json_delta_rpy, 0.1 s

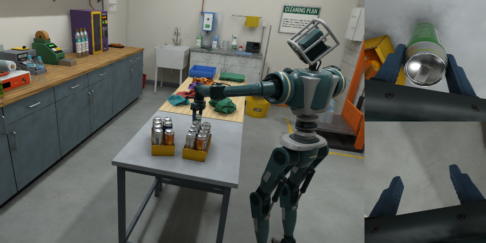R 417 -243 1033, 0 0 -100, 78 62 0, 68. L 471 449 941, 1 0 -100, 42 -91 1, 57. Base. Camera -1067 1372 1659, 82 -43 -39, -44 -90 7

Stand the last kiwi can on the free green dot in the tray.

{"left": {"position": {"x": -0.3, "y": 5.0, "z": 21.0}, "grip": 0.42}}
